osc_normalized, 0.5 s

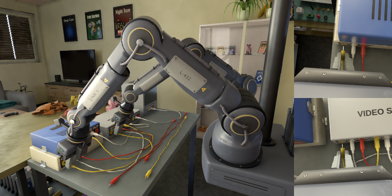R 590 98 806, 41 0 -91, -1 -100 0, 11. L 593 378 793, 41 0 -91, 0 -100 0, 11. Base. Camera 66 745 1180, 46 -85 -24, -88 -47 -2

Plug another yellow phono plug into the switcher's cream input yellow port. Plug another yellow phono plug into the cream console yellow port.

[0.081, -0.001, 0.003, -0.005, 0.014, 0.000, 1.00, 0.084, -0.003, 0.000, 0.012, 0.004, -0.014, 1.00, 0.000, 0.000, 0.000]
